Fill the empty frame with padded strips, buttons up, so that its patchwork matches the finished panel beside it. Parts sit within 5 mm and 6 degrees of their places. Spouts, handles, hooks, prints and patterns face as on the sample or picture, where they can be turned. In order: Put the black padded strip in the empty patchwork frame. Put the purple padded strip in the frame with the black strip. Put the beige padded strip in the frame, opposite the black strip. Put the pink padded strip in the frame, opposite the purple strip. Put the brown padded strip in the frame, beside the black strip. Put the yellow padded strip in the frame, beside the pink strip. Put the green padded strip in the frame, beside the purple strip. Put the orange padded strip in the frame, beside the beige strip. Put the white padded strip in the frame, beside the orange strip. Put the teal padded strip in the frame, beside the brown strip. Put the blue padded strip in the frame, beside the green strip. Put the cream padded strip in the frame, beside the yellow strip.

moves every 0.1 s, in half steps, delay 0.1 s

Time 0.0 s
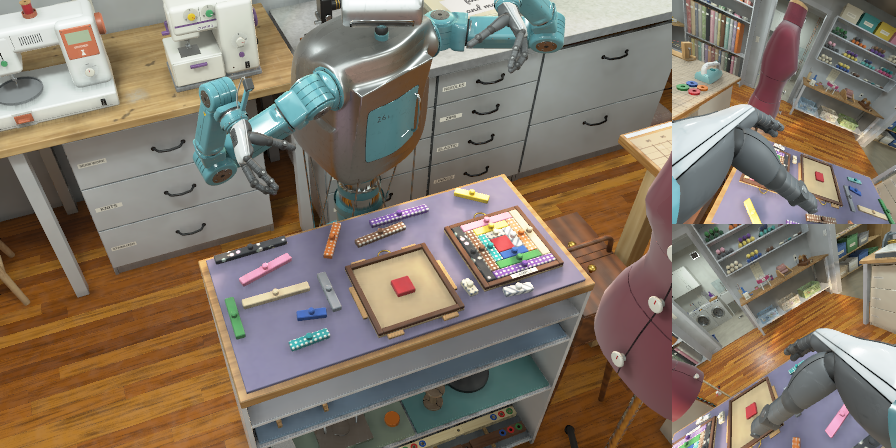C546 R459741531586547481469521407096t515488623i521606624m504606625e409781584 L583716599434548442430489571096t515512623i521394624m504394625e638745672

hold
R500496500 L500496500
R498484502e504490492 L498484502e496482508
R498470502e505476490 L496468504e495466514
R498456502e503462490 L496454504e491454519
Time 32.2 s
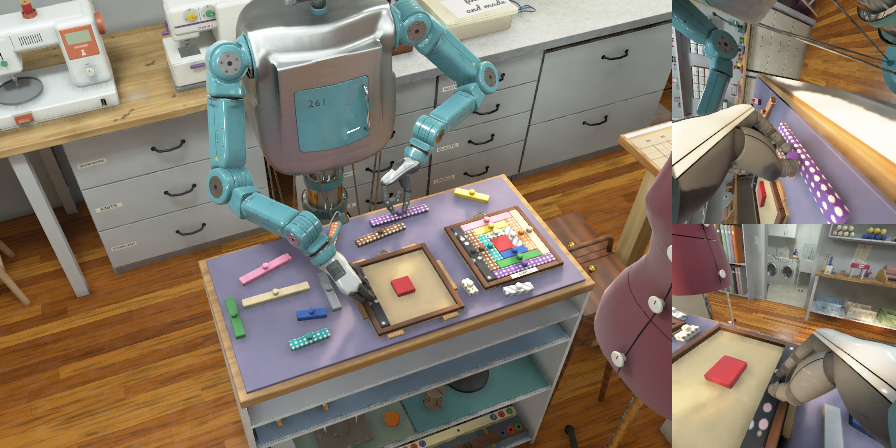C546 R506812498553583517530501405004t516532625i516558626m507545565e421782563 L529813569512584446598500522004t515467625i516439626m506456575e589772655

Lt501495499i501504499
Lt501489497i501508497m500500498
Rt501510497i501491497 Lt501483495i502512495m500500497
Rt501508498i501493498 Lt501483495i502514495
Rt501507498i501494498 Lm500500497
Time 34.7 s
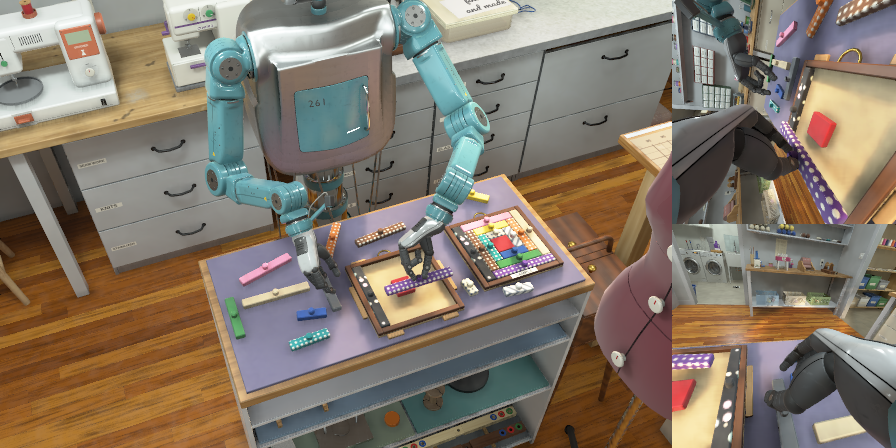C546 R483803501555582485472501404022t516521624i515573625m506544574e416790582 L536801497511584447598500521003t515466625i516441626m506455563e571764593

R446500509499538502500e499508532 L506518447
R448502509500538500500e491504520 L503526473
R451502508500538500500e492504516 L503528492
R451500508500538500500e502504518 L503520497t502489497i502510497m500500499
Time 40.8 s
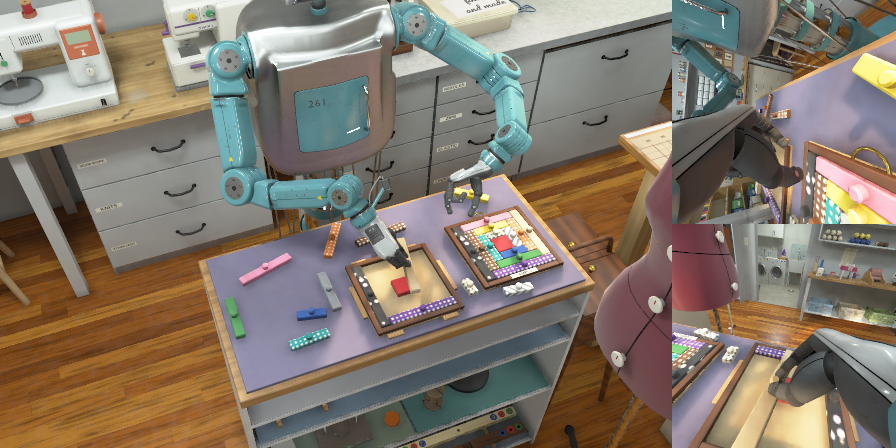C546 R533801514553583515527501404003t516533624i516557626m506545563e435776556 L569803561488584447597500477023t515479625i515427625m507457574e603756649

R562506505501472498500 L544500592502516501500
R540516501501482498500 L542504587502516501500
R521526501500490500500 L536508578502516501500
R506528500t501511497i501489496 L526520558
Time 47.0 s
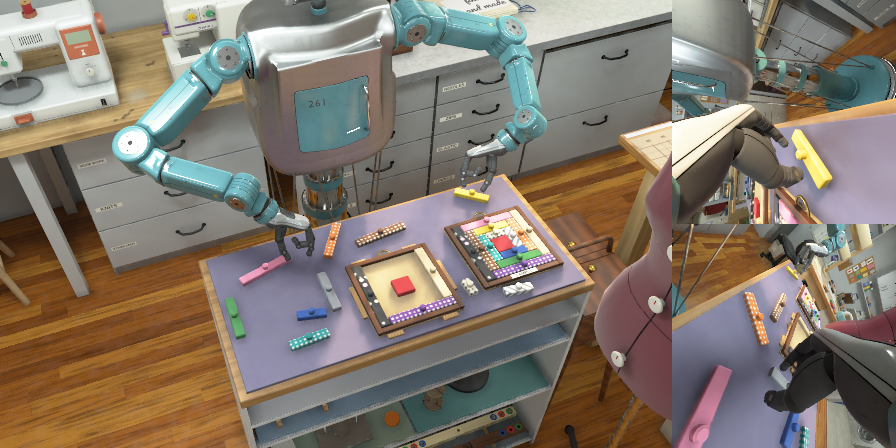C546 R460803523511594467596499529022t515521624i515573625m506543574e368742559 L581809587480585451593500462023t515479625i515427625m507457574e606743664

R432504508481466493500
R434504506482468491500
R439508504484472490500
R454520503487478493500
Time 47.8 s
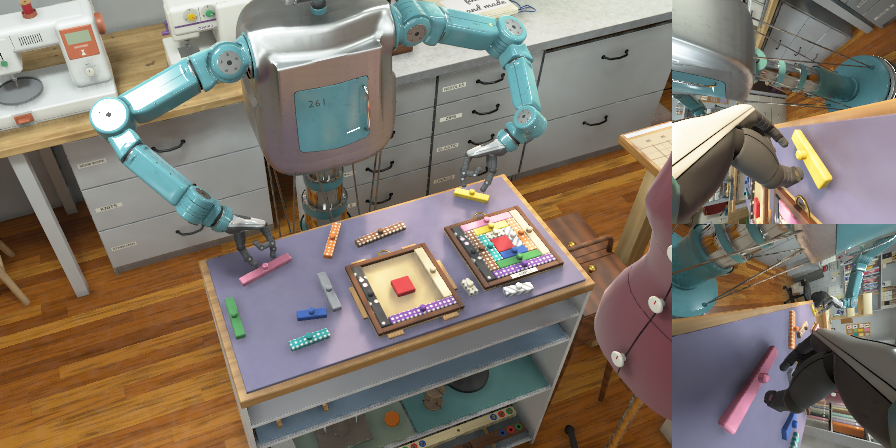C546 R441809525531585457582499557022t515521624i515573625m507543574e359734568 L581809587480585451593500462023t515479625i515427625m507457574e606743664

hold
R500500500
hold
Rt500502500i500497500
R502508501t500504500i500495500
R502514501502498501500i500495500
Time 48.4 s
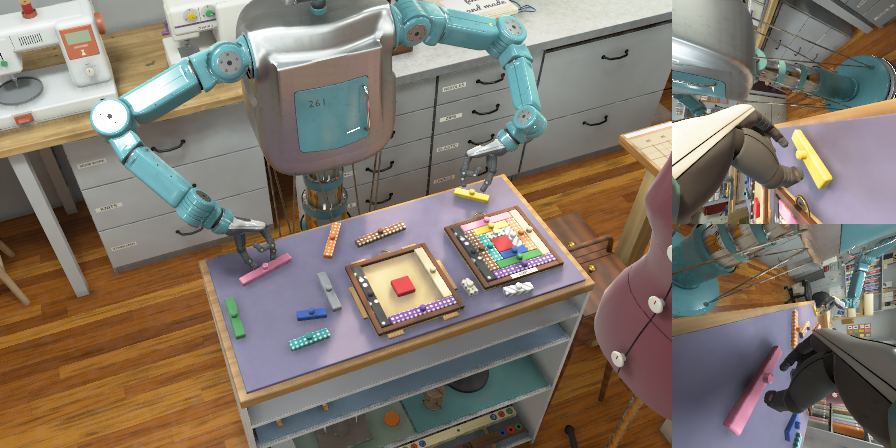C546 R442810524531585456582500557021t515521624i515572625m507543574e359735568 L581809587480585451593500462023t515479625i515427625m507457574e606743663

R501518503t500504500i500495500
R500516500499500502500t500504500i500495500
R500510500t500504500i500495500
R500504500t499504500i500495500
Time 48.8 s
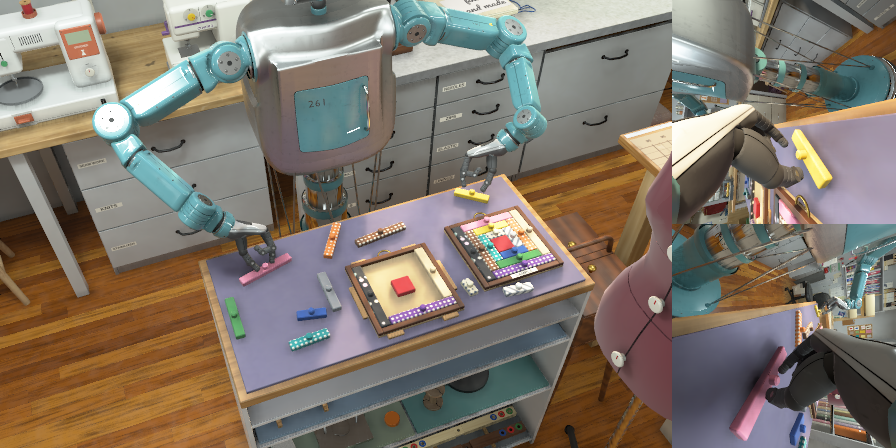C546 R442813525530585457582500558014t515526624i515566625m507543574e360737567 L581809587480585451593500462023t515479625i515427625m507457574e606743663

Rt500504500i500495500
Rt500505500i501494500
Rt500504500i501494500
Rt500505500i501493500
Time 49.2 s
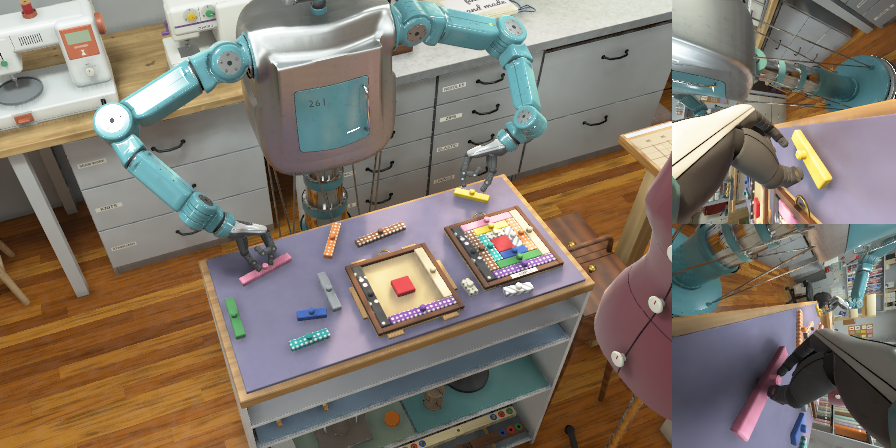C546 R442813525531585457582500558007t515531624i515561626m507543574e360737567 L581809587480585451593500462023t515479625i515427625m507457574e606743664

Rt500505500i501493500
Rt500501500i501495499
Rt500506498i501492497m500500499
Rt501511496i502487495m500500497
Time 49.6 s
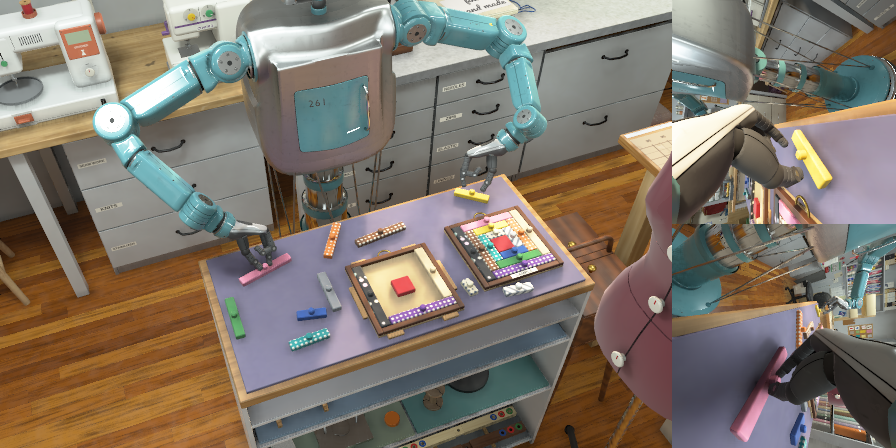C546 R442813525531585457582500558004t515532625i516559627m507543574e360737567 L581809587480585451593500462023t515479625i515427625m507457574e606743664

R498496499t502514495i503485494
R498484499t501513496m500500497
R500462500i502487496m500500497
R504444499t501508498i501492497m500500497
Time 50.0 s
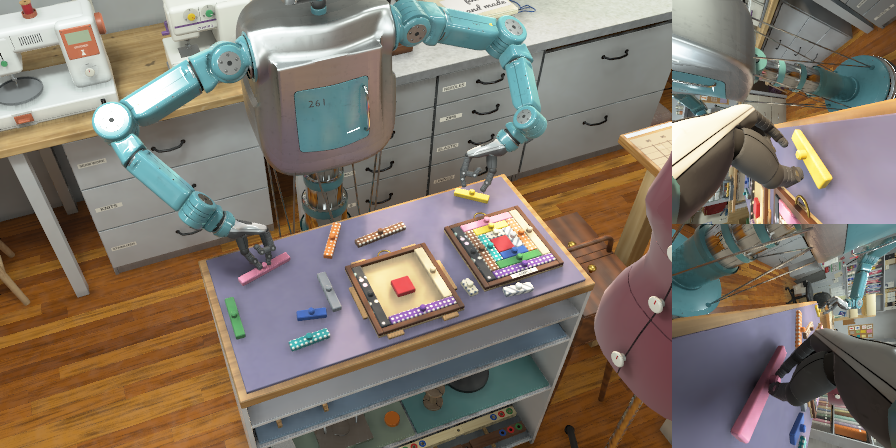C546 R442811525530585457582500558003t515533624i517557626m507543571e359735568 L581809587480585451593500462023t515479625i515427625m507457574e606743663

R517444500500502500500t501507498i501493498m500500497
R534458501m500500497
R561476502500506500500m500500497
R584492502501508498500m500501498
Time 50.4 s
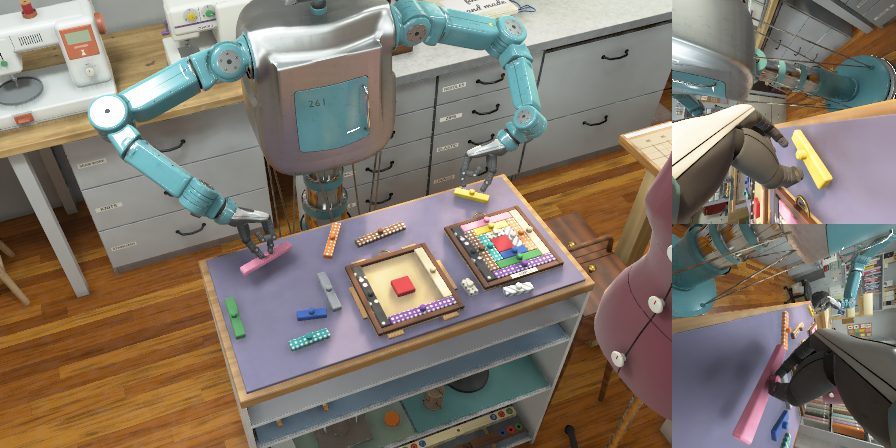C546 R447801525529585456582501557003t515533624i516558626m507543567e360734566 L581809587480585451593500462023t515479625i515427625m507457574e606743664

R597500502501510498500e545552456
R602500504500510500500
R605498503500510500500t501508498i500492497m500500499
R602500504500510500500t502509498i501490497
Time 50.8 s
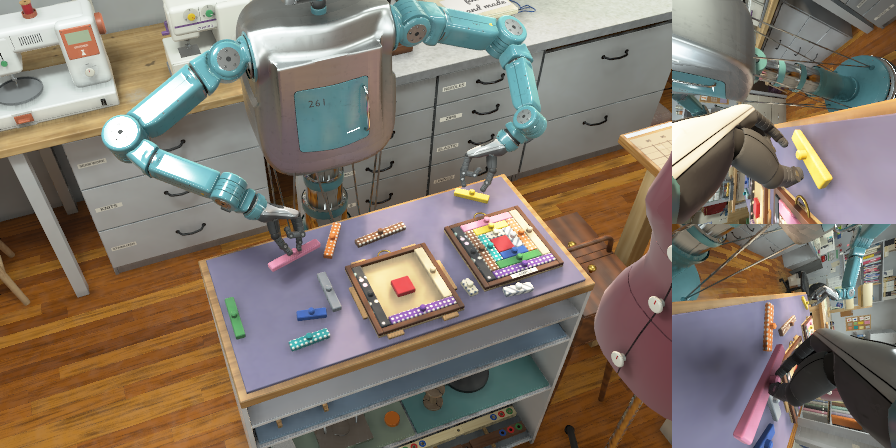C546 R467801525527585454586500551004t515533624i516558626m507544566e372746556 L581809587480585451593500462023t515479625i515427625m507457574e606743663

R603500502500512500500t502511497i501489496m500500498
R603500502500512500500t502512496i502488496m500501498
R603500502500510500500t502514496i502487496
R602500504500510500500t502515495i503486495
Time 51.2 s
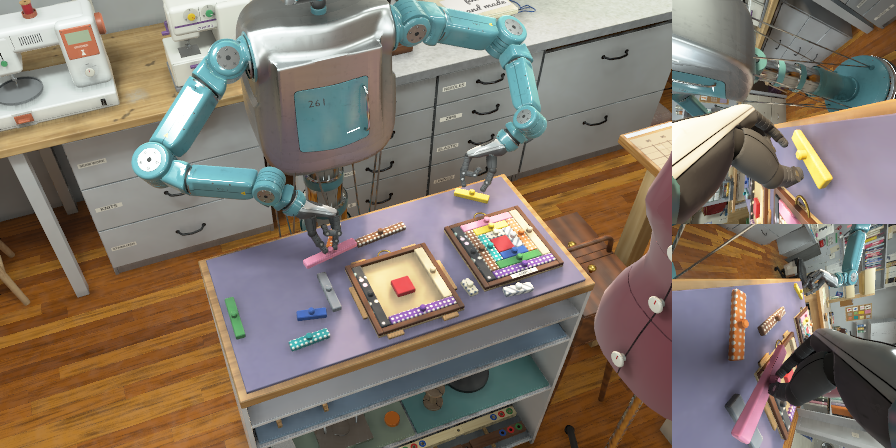C546 R489801526523585453590500544004t515533624i516557626m507545564e390759549 L581809587480585451593500462023t515479625i515427625m507457574e606743663

R602500504498510499500m500500499
R601500504498510499500t502514496
R592502505500510500500
R577504504501508498500
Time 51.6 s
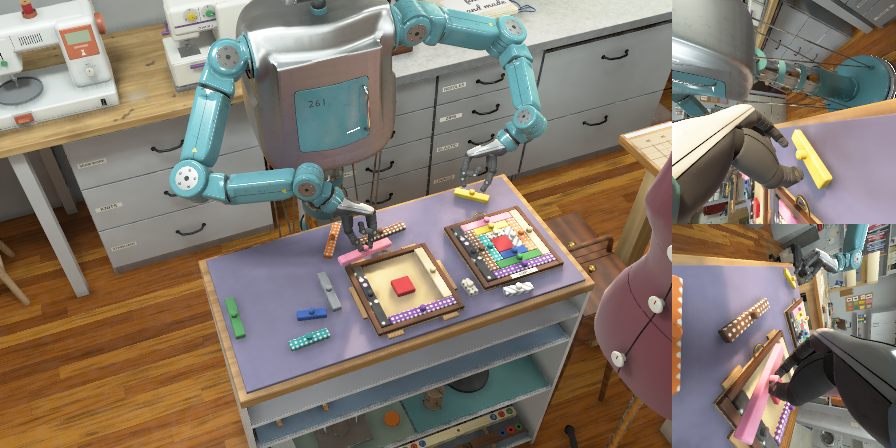C546 R510801527519585451593501537003t515533624i517557626m507545563e411766546 L581809587480585451593500462023t515479625i515427625m507457574e606743663

R548516502
R523526500498502499500
R508526501t502512497i500488496
R504518501t502508498i500492497
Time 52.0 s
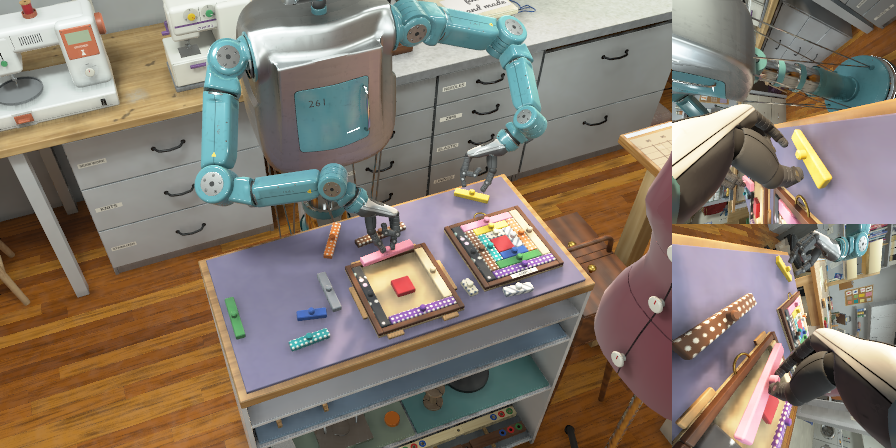C546 R519805527518585450594500534003t515533624i517557626m507545563e418769548 L581809587480585451593500462023t515479625i515427625m507457574e606743663

R500510500t502507498i500493498m500500501
Ri501493498
Rm500499502
hold
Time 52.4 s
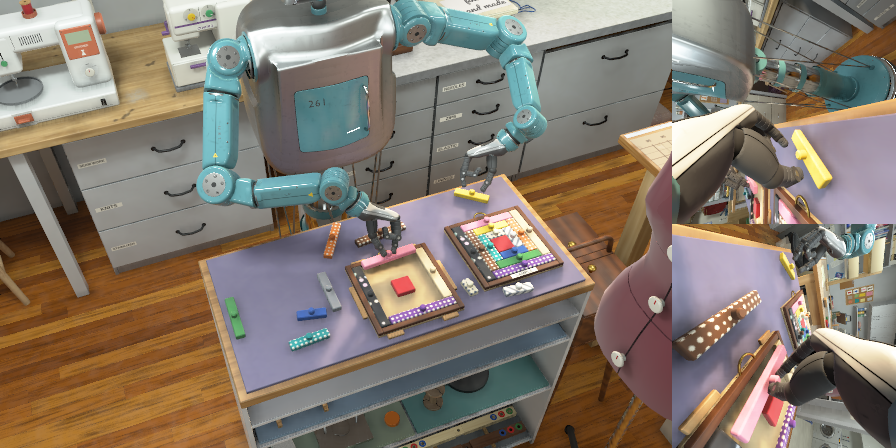C546 R520806527518585450594500534004t516532624i516558626m507545563e418769548 L581809587480585451593500462023t515479625i515427625m507457574e606743664

R502500501500502500500
R504504501498508499500
R504506499498512499500
R503508499498508499500
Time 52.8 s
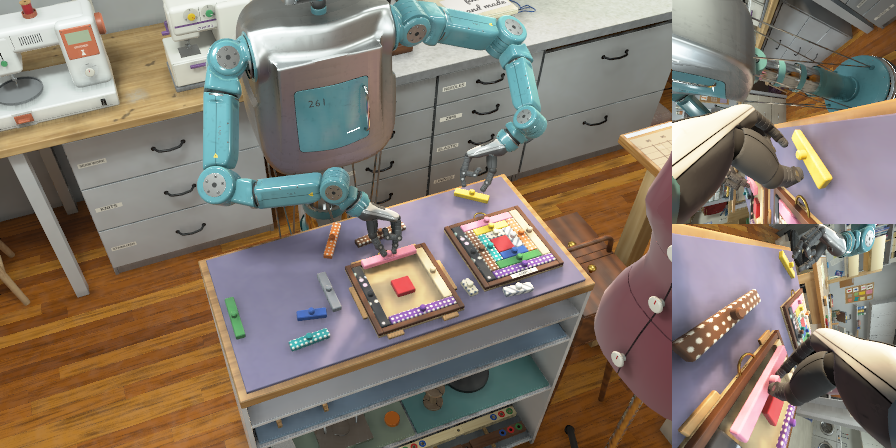C546 R520807527516584449595500531004t516532624i516558626m507544565e419771549 L581809587480585451593500462023t515479625i515427625m507457574e606743664

R501510498
R499514502
R499514504
R501514504
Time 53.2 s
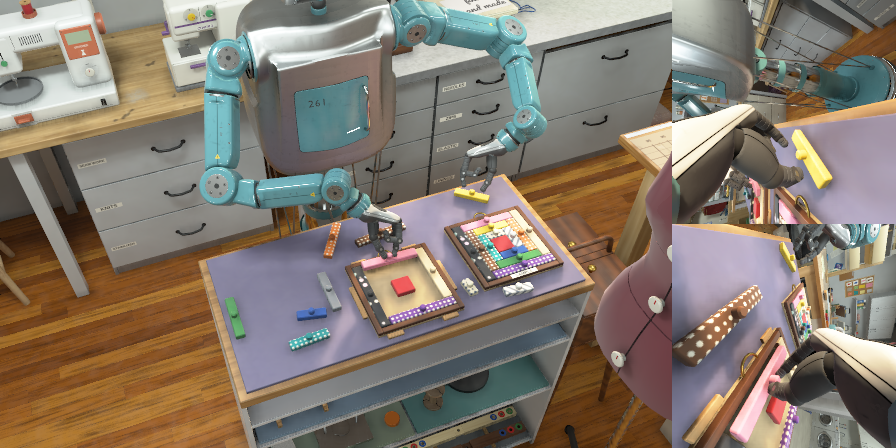C546 R520809527515584448596500529004t516532624i516558626m507544565e419772551 L581809587480585451593500462023t515479625i515427625m507457574e606743663

R499512504
R499510504
R499508502
hold
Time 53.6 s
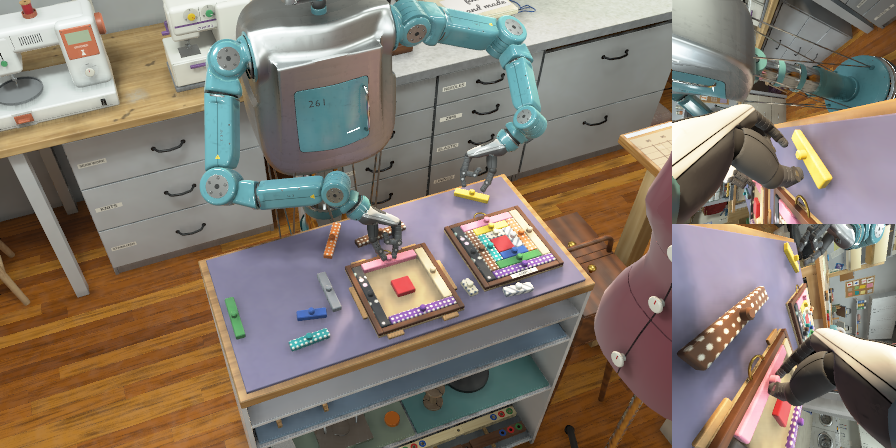C546 R520812527516584448596500529004t516532624i516558626m507544565e419773551 L581809587480585451593500462023t515479625i515427625m507457574e606743663

hold
Rt501507498i501494498
R500500500t500502500i500498500
Rt500499500i500501500
Rt500499500i500501500
R500500500t500498500i500502500
R500498500t501498500i500503500
R500494500t500495500i499508500m500500501
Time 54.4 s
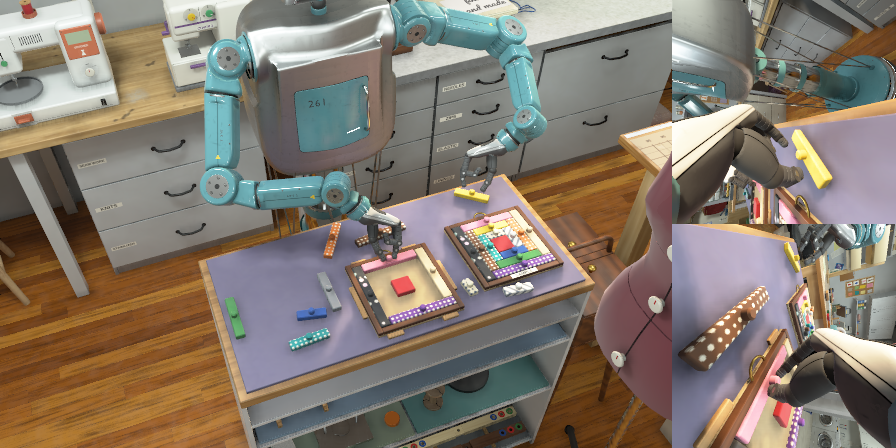C546 R520812528515584448596500529008t515530625i516560626m507544565e419773551 L581809587480585451593500462023t515479625i515427625m507457574e606743664

R500486500t500490500i499513499m500501503
R499472502i499512499m500500504
R498460506t500495499
R495464521500496500500t500499500i500503500m500500502
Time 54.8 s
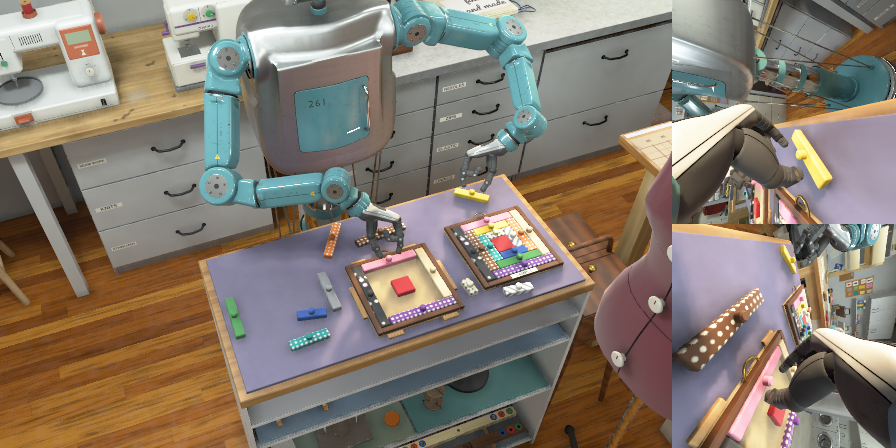C546 R520805529516584448596500529023t515521624i515573625m507544569e419772550 L581809587480585451593500462023t515479625i515427625m507457574e606743664

R492474540500492500500m499500505
R488488564500488500500
R485496579500486500500m500499504
R483504583500486500500m500500502
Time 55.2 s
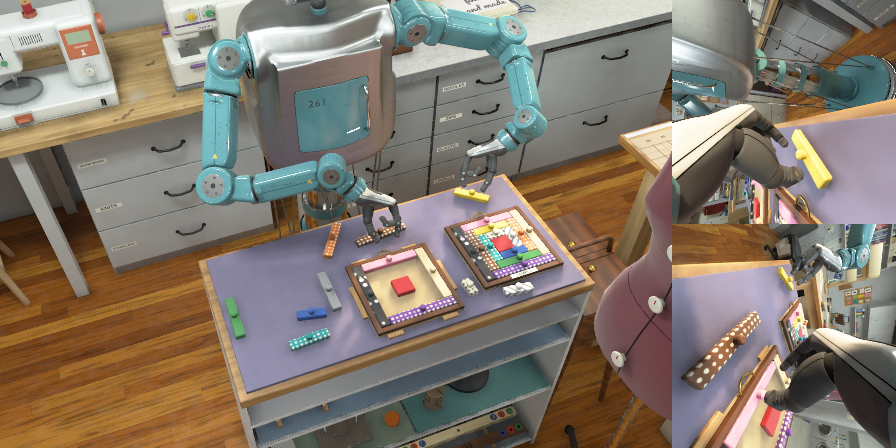C546 R518803541520584449593500536023t515521625i515573626m506544573e416773552 L581809587480585451593500462023t515479625i515427625m507457574e606743663

R485510573500486500500
R488522551500490500500m500500501
R494532530500494500500
R497528514
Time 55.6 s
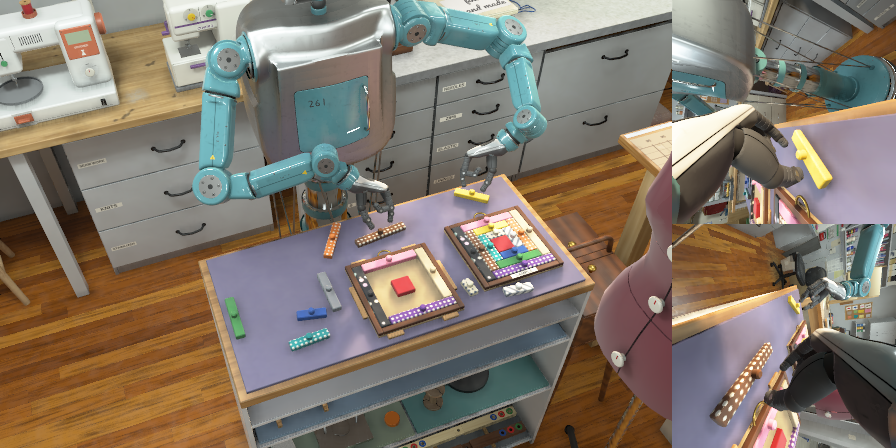C546 R515808553524584451590500543023t515521625i515573626m506543574e413776556 L581809587480585451593500462023t515479625i515427625m507457574e606743663

R499518502
hold
R500504500
hold
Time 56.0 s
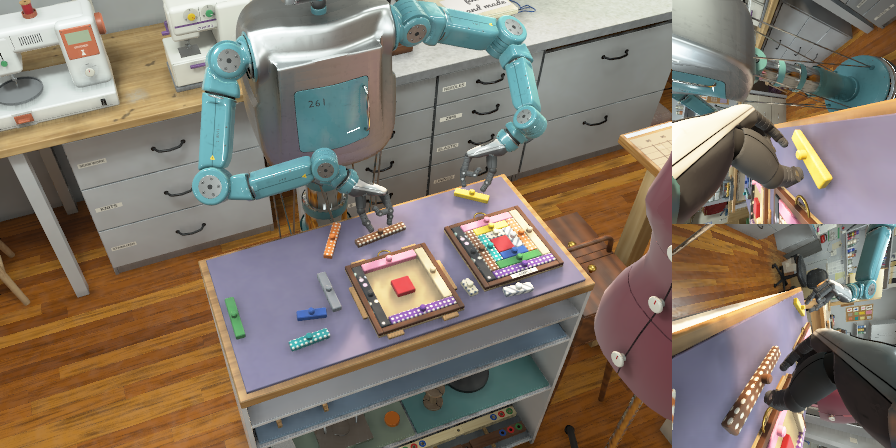C546 R515810553524584451590500543023t515521625i515573626m506543574e412776557 L581809587480585451593500462023t515479625i515427625m507457574e606743664

hold
R500508500t500504500i500497500
R502516501t500506500i500494500
R502520501t500506500
R500516500t500506500i500494500
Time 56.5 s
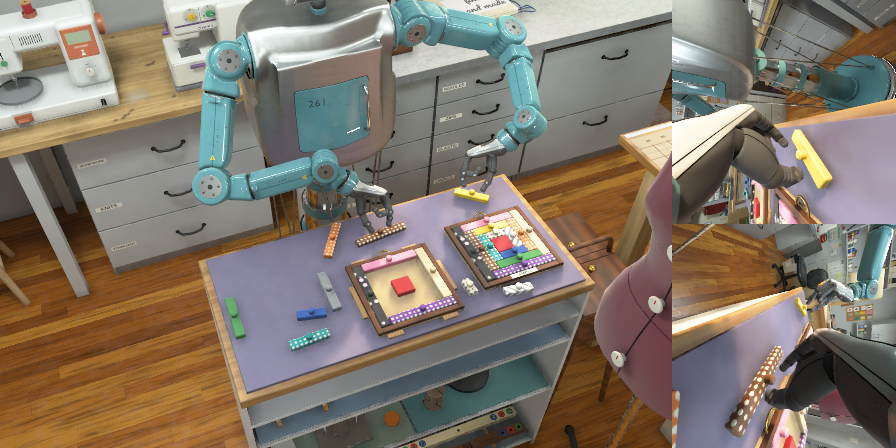C546 R515812553524584451590500543017t515525625i515570626m506543574e412777558 L581809587480585451593500462023t515479625i515427625m507457574e606743664

R500510500t500505500i500494500
R500506500t499505500i500494500
Rt500505500i500494500
Rt501506500i501494500
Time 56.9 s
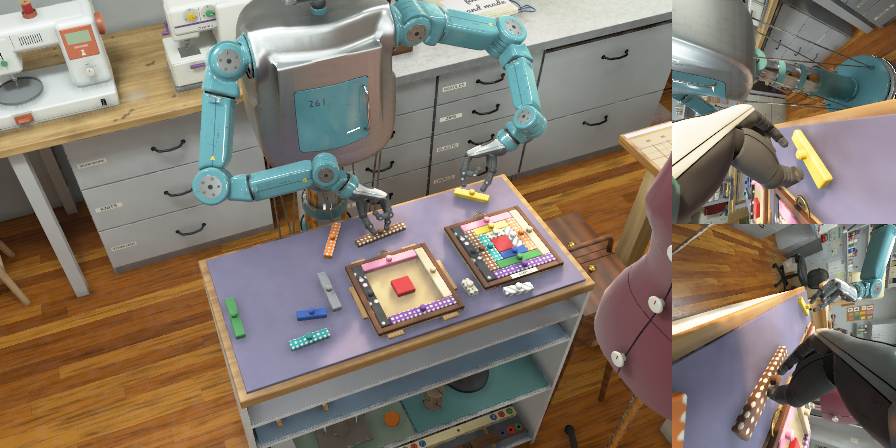C546 R515813553524584451590500543009t514530625i515564626m506543574e412777558 L581809587480585451593500462023t515479625i515427625m507457574e606743664

R498502499500500500500t501506500i501493500
Rt500501499i501492499
hold
Rt501508498i501493498m500500499
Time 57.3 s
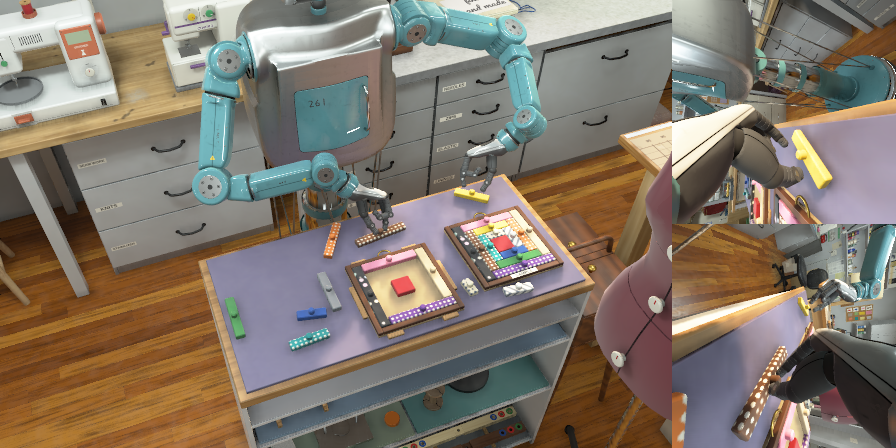C546 R515813553524584451590500543004t515533625i515560626m506543574e412777558 L581809587480585451593500462023t515479625i515427625m507457574e606743664

R501504498500500500500t501514496i502489496m500500497
R499502497t502518495i503485494
R498496499m500500497
R500484500m500500497
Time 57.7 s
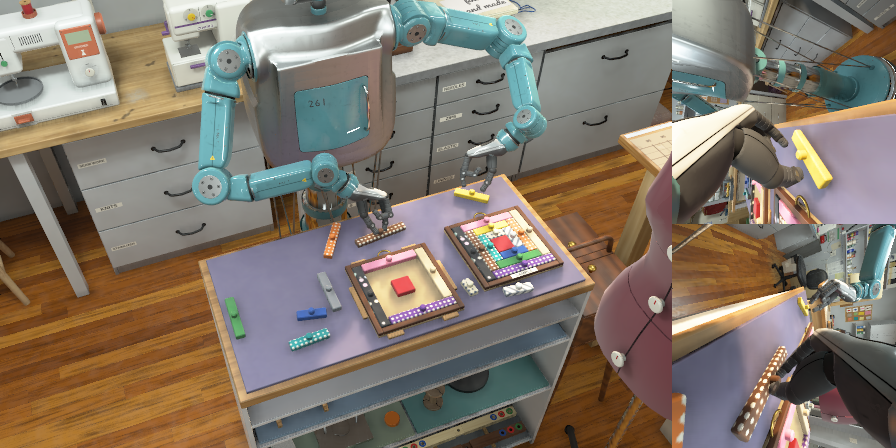C546 R515813553524583451590499544002t515534625i516559626m506544572e412777558 L581809587480585451593500462023t515479625i515427625m507457574e606743663

R500460500t501513496i502487496m500500497
R501442498t501509497i501492497m500500497
R500444494500506500500t500508498i500493498m500500497
R502458488500512500500t501508498m500500497
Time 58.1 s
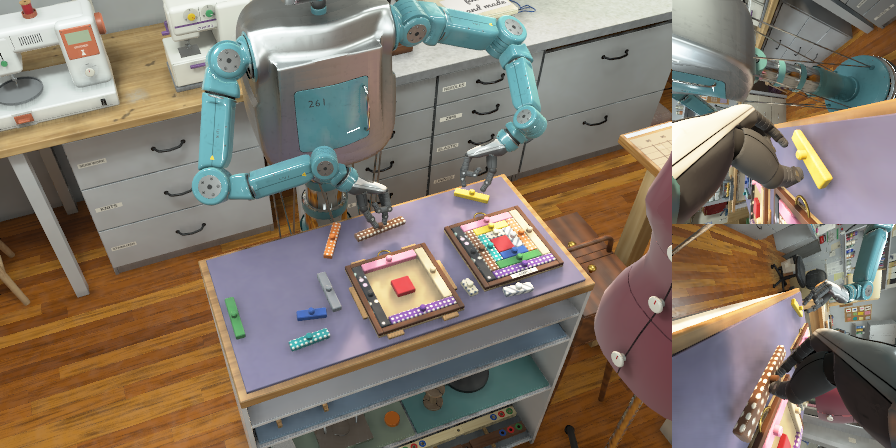C546 R515803552524583450591500542002t515534625i516559626m506544568e413775555 L581809587480585451593500462023t515479625i515427625m507457574e606743664

R502476477500522500500m500500497
R502490469500530500500m500501498
R502500465500536500500
R503500463500538500500
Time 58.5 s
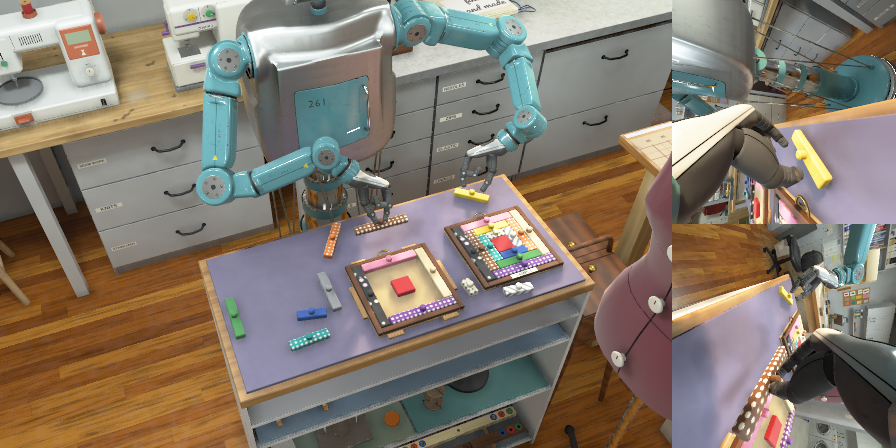C546 R515800547515584447596499527003t515534625i516559626m507544565e417777557 L581809587480585451593500462023t515479625i515427625m507457574e606743664

R503502463500538500500
R503500463498538499500
R503500463497536501500
R503500463499536502500
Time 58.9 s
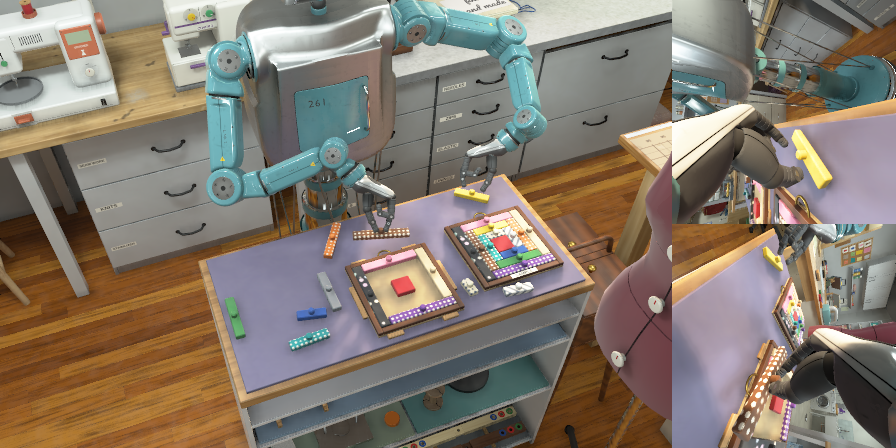C546 R515800539500584445600499499003t515534625i516559626m507545565e424780560 L581809587480585451593500462023t515479625i515427625m507457574e606743663

R501500460500538500500
R501500460500538500500
R503500461500538500500
R504498459498536499500i501491497
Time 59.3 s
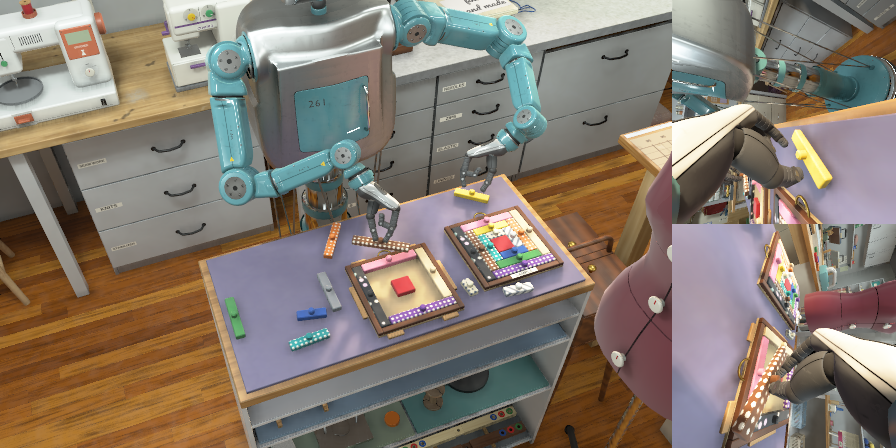C546 R515801531485584448596500472003t515534625i516559626m507545565e432781562 L581809587480585451593500462023t515479625i515427625m507457574e606743663

R501498460498536499500
R501500460500536500500t501507498
R502500458500538500500t501508498i501492498
R504500459500538500500
